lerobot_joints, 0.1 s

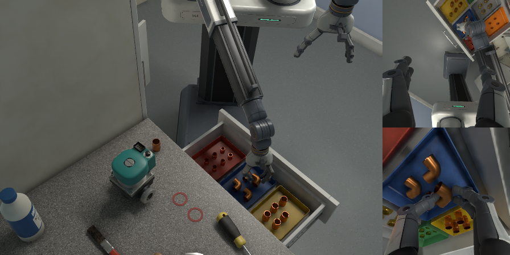R joints -24 66 258 1 -56 -78, 655 101 53, 15 8 -99, -20 98 5, 23, tips 0 -21 145, 12 19 147, -12 19 146. L joints 6 115 115 0 -115 84, 532 224 550, 0 0 -100, 0 -100 0, 126, tips 0 75 145, 12 -74 147, -12 -74 147. Torso joints 673. Camera 1443 -130 1299, -63 -2 -78, -6 100 2
{"right_j1.pos": -23.9, "right_j2.pos": 66.3, "right_j3.pos": 257.8, "right_j4.pos": 1.0, "right_j5.pos": -56.4, "right_j6.pos": -78.1, "right_grip.pos": 18, "right_thumb_x.pos": 0.0, "right_thumb_y.pos": -21.0, "right_thumb_z.pos": 145.2, "right_index_x.pos": 11.5, "right_index_y.pos": 19.3, "right_index_z.pos": 146.6, "right_middle_x.pos": -11.5, "right_middle_y.pos": 19.3, "right_middle_z.pos": 146.3, "left_j1.pos": 6.4, "left_j2.pos": 115.3, "left_j3.pos": 114.6, "left_j4.pos": 0.0, "left_j5.pos": -115.2, "left_j6.pos": 83.6, "left_grip.pos": 100, "left_thumb_x.pos": 0.0, "left_thumb_y.pos": 75.2, "left_thumb_z.pos": 145.4, "left_index_x.pos": 11.5, "left_index_y.pos": -74.1, "left_index_z.pos": 146.5, "left_middle_x.pos": -11.5, "left_middle_y.pos": -74.1, "left_middle_z.pos": 146.5, "t1.pos": 672.6}

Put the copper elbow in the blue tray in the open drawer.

{"right_j1.pos": -23.9, "right_j2.pos": 65.8, "right_j3.pos": 258.7, "right_j4.pos": 1.3, "right_j5.pos": -54.8, "right_j6.pos": -80.1, "right_grip.pos": 7, "right_thumb_x.pos": 0.0, "right_thumb_y.pos": -13.2, "right_thumb_z.pos": 142.8, "right_index_x.pos": 11.5, "right_index_y.pos": 13.3, "right_index_z.pos": 145.0, "right_middle_x.pos": -11.5, "right_middle_y.pos": 13.5, "right_middle_z.pos": 144.4, "left_j1.pos": 6.4, "left_j2.pos": 115.3, "left_j3.pos": 114.7, "left_j4.pos": 0.0, "left_j5.pos": -115.2, "left_j6.pos": 83.6, "left_grip.pos": 100, "left_thumb_x.pos": 0.0, "left_thumb_y.pos": 75.2, "left_thumb_z.pos": 145.4, "left_index_x.pos": 11.5, "left_index_y.pos": -74.1, "left_index_z.pos": 146.5, "left_middle_x.pos": -11.5, "left_middle_y.pos": -74.1, "left_middle_z.pos": 146.5, "t1.pos": 672.6}
